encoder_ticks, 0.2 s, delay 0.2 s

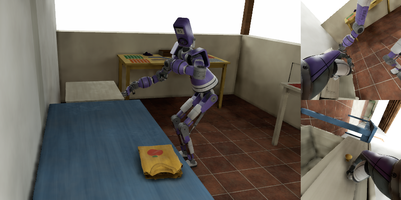R joints 57 19 -13 50 -70 39 4, 683 -210 710, 95 0 -31, 0 100 -1, 0, tips 14 42 124, 21 51 126, 4 50 124, -12 49 120. L joints 97 73 -67 136 98 -61 -21, 352 142 934, 0 1 -100, -18 98 1, 0, tips 33 -78 94, 29 -110 121, 6 -40 64, -10 -38 59. Torso joints 378. Base. Camera 1126 2321 1560, -27 -91 -32, -96 27 5
2692,2267,1896,2618,1246,2496,2095,0,14,42,124,21,51,126,4,50,124,-12,49,120,3156,2882,1283,3598,3167,1359,1810,0,33,-78,94,29,-110,121,6,-40,64,-10,-38,59,378,0,0,2048

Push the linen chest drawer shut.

2737,2252,1900,2544,1253,2512,2067,0,16,46,123,21,48,125,4,49,125,-13,51,121,3156,2880,1282,3595,3167,1358,1810,0,33,-78,94,29,-110,121,6,-40,64,-10,-38,59,378,0,0,2048
